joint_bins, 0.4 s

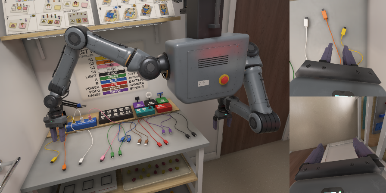R joints -46 -7 7 132 -10 -86 0, 175 -260 691, 0 0 -100, 0 100 0, 94. L joints -21 128 -63 94 -19 29 79, 99 757 892, -27 8 -96, 30 95 0, 35. Torso joints 453. Base. Camera -727 391 1431, 90 -13 -41, -19 -98 -10

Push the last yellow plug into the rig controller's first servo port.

128 128 128 128 128 128 128 255 71 114 164 108 95 111 116 95 128 128 128 128
